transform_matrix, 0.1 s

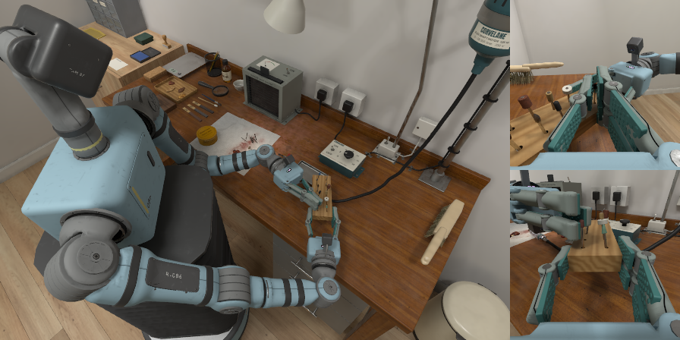R 525 27 92, 18 98 -7, 98 -19 0, 58. L 505 47 137, 56 -83 -2, -83 -56 4, 4. Camera 335 -406 846, 0 64 -77, 100 -6 -5
right matrix: 0.015 0.983 0.185 0.525 0.069 -0.185 0.980 0.027 0.997 -0.002 -0.071 0.092; gripper: 0.058
left matrix: 0.045 -0.830 0.556 0.505 0.011 -0.556 -0.831 0.047 0.999 0.044 -0.016 0.137; gripper: 0.004

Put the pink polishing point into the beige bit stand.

right matrix: 0.014 0.983 0.185 0.525 0.066 -0.185 0.980 0.027 0.998 -0.002 -0.067 0.093; gripper: 0.048
left matrix: 0.046 -0.831 0.555 0.505 0.009 -0.555 -0.832 0.047 0.999 0.043 -0.018 0.134; gripper: 0.003
